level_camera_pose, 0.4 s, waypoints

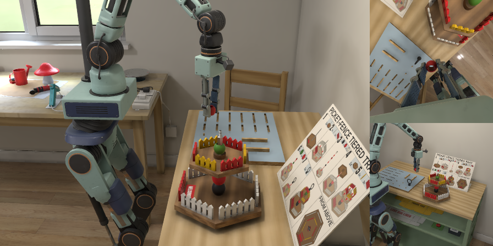R 77 472 1162, 0 100 1, -62 1 -78, 31. Base. Camera 701, -1 41 91, 100 2 0
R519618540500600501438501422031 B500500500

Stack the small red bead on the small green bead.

R522607505500600500438500422021
